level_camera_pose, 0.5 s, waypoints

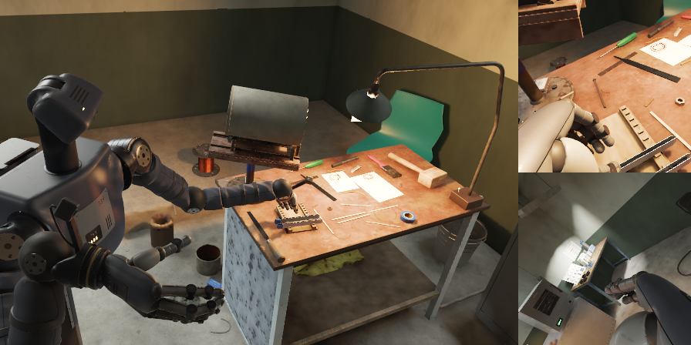R -54 492 497, 86 10 51, 50 10 -86, 96, tips 15 -12 123, 21 106 124, 4 106 125, -13 107 122, -28 104 102. L 220 1054 1418, 41 91 8, 18 1 -98, 17, tips 15 -30 125, 21 -63 125, 4 -62 125, -13 -63 122, -28 -65 109. Base. Camera 1135, 4 54 84, 100 -7 0
R487623374586510551550510414096t500500500i500500500m500500500r500500500l500500500 L555763605541591508518501402017t500500500i500500500m500500500r500500500l500500500 B500500500

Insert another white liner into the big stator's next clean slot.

R486623374586510551550510414096 L559766604541591509519501402017r500500499l500501500
